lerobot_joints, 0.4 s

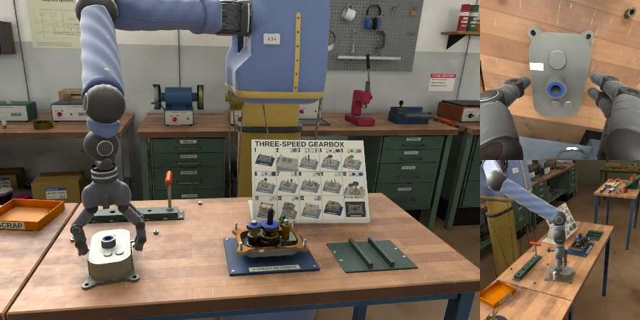R joints 91 47 -125 73 -58 10 15, 837 -540 58, 0 0 -100, -24 97 0, 111, tips 0 -68 176, 15 66 178, -15 66 178. Torso joints 908. Base. Camera 1659 -273 552, -95 6 -31, 6 100 2
{"j1.pos": 91.1, "j2.pos": 47.3, "j3.pos": -124.6, "j4.pos": 73.4, "j5.pos": -57.6, "j6.pos": 9.6, "j7.pos": 15.1, "grip.pos": 73, "thumb_x.pos": 0.0, "thumb_y.pos": -67.6, "thumb_z.pos": 176.4, "index_x.pos": 15.2, "index_y.pos": 66.0, "index_z.pos": 178.0, "middle_x.pos": -15.2, "middle_y.pos": 66.2, "middle_z.pos": 177.9, "t1.pos": 908.5, "forward.pos": 0.0, "left.pos": 0.0, "turn_left.pos": 0.0}

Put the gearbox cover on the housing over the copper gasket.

{"j1.pos": 89.9, "j2.pos": 47.0, "j3.pos": -124.5, "j4.pos": 72.6, "j5.pos": -56.6, "j6.pos": 9.3, "j7.pos": 14.9, "grip.pos": 73, "thumb_x.pos": 0.0, "thumb_y.pos": -67.9, "thumb_z.pos": 176.3, "index_x.pos": 15.2, "index_y.pos": 66.2, "index_z.pos": 178.2, "middle_x.pos": -15.2, "middle_y.pos": 67.1, "middle_z.pos": 177.6, "t1.pos": 908.5, "forward.pos": 0.0, "left.pos": 0.0, "turn_left.pos": 0.0}
